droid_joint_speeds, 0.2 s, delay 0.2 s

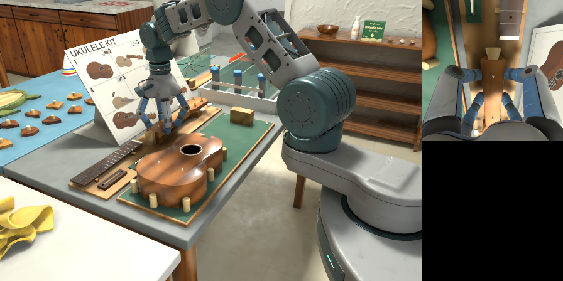R joints 41 0 43 77 0 61 29, 543 -416 38, 0 0 -100, 34 -94 0, 57, tips 0 -38 157, 41 0 157, 0 38 157, -37 0 157. Torso joints 536. Base. Camera 349 516 495, 5 -88 -48, -100 -5 -1

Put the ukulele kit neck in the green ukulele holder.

[0.22, -0.30, -0.15, -0.04, 0.00, 0.19, 0.08, 0.74, 0.000, 0.000, 0.000, 0.000, 0.000, 0.000, 0.000, 0.000, 0.000, 0.000, 0.000, 0.000, 0.001, 0.000, 0.000, 0.00]
